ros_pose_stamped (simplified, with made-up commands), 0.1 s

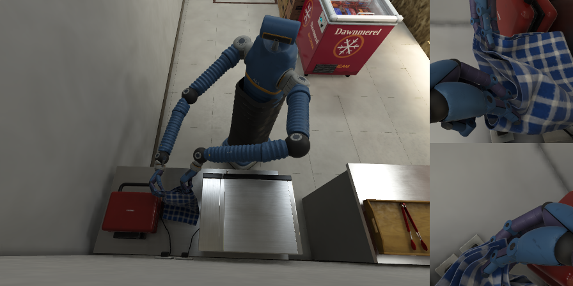R 1041 220 1107, 9 99 -6, 99 -8 13, 3, tips 13 28 144, 24 45 143, 6 48 143, -11 43 138. L 914 314 1107, 27 61 -74, -93 35 -6, 0, tips 18 -38 144, 25 -51 143, 5 -42 142, -10 -35 58. Camera 1007 640 2267, -30 -37 -88, -77 64 0
right_pose: {position: {x: 1.0408, y: 0.2200, z: 1.1071}, orientation: {x: -0.504, y: -0.527, z: -0.534, w: 0.428}}
right_gripper: {position: 0.0035}
right_thumb: {thumb_x: 0.0131, thumb_y: 0.0277, thumb_z: 0.1441}
right_index: {index_x: 0.0237, index_y: 0.0447, index_z: 0.1431}
right_middle: {middle_x: 0.0061, middle_y: 0.0476, middle_z: 0.1429}
right_ring: {ring_x: -0.0107, ring_y: 0.0427, ring_z: 0.1382}
left_pose: {position: {x: 0.9139, y: 0.3145, z: 1.1067}, orientation: {x: -0.539, y: 0.762, z: 0.182, w: 0.308}}
left_gripper: {position: 0.0000}
left_thumb: {thumb_x: 0.0182, thumb_y: -0.0383, thumb_z: 0.1438}
left_index: {index_x: 0.0246, index_y: -0.0513, index_z: 0.1432}
left_middle: {middle_x: 0.0046, middle_y: -0.0416, middle_z: 0.1416}
left_ring: {ring_x: -0.0095, ring_y: -0.0353, ring_z: 0.0580}

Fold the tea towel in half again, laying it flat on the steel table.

right_pose: {position: {x: 1.0382, y: 0.2166, z: 1.0993}, orientation: {x: -0.493, y: -0.545, z: -0.526, w: 0.427}}
right_gripper: {position: 0.0000}
right_thumb: {thumb_x: 0.0153, thumb_y: 0.0436, thumb_z: 0.1432}
right_index: {index_x: 0.0208, index_y: 0.0353, index_z: 0.1385}
right_middle: {middle_x: 0.0057, middle_y: 0.0417, middle_z: 0.1398}
right_ring: {ring_x: -0.0105, ring_y: 0.0421, ring_z: 0.1378}
left_pose: {position: {x: 0.9103, y: 0.3108, z: 1.0989}, orientation: {x: -0.540, y: 0.755, z: 0.190, w: 0.319}}
left_thumb: {thumb_x: 0.0180, thumb_y: -0.0703, thumb_z: 0.1365}
left_index: {index_x: 0.0198, index_y: -0.0337, index_z: 0.1350}
left_middle: {middle_x: 0.0050, middle_y: -0.0274, middle_z: 0.1327}
left_ring: {ring_x: -0.0095, ring_y: -0.0354, ring_z: 0.0580}
